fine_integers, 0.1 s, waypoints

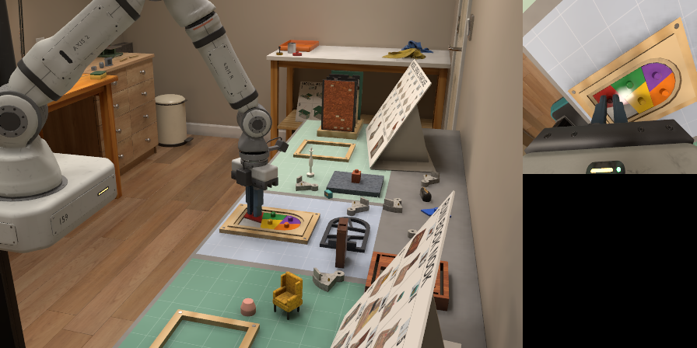R 502 233 23, 0 0 -100, 88 -47 0, 11. Base. Camera 848 -931 580, -25 90 -36, 96 27 0
50181,23307,2329,26960,16110,-42,1064,0,0,0

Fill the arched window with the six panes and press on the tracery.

50171,23271,2275,26950,16103,-60,2064,0,0,0
